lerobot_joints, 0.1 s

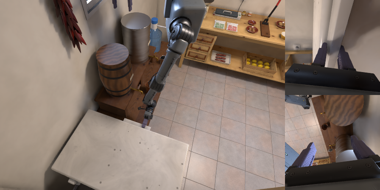R joints 155 4 -115 92 -64 65 -68, 392 20 1560, -2 4 -100, 92 -38 -3, 94. L joints 26 27 -112 46 -40 -84 -64, 254 505 820, 34 89 -30, -11 -28 -95, 31. Torso joints 674. Base. Camera 274 1041 2077, -1 -56 -83, -100 0 1
{"right_j1.pos": 154.5, "right_j2.pos": 4.4, "right_j3.pos": -115.3, "right_j4.pos": 92.0, "right_j5.pos": -64.2, "right_j6.pos": 64.6, "right_j7.pos": -68.4, "right_grip.pos": 100, "left_j1.pos": 25.6, "left_j2.pos": 26.6, "left_j3.pos": -112.0, "left_j4.pos": 46.0, "left_j5.pos": -40.4, "left_j6.pos": -83.9, "left_j7.pos": -63.7, "left_grip.pos": 33, "t1.pos": 674.1, "forward.pos": 0.0, "left.pos": 0.0, "turn_left.pos": 0.0}

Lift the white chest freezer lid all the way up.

{"right_j1.pos": 154.5, "right_j2.pos": 4.4, "right_j3.pos": -115.3, "right_j4.pos": 92.0, "right_j5.pos": -64.2, "right_j6.pos": 64.5, "right_j7.pos": -68.3, "right_grip.pos": 100, "left_j1.pos": 26.2, "left_j2.pos": 28.3, "left_j3.pos": -111.4, "left_j4.pos": 49.0, "left_j5.pos": -41.6, "left_j6.pos": -84.9, "left_j7.pos": -62.9, "left_grip.pos": 0, "t1.pos": 674.4, "forward.pos": -0.2, "left.pos": 0.1, "turn_left.pos": 0.0}
